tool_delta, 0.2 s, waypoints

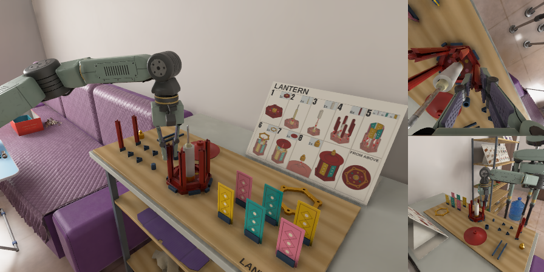R -102 351 632, -1 100 0, -97 -1 -25, 18. Base. Camera 480, 0 43 90, 100 0 0

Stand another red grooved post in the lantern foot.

R500500500500500500514
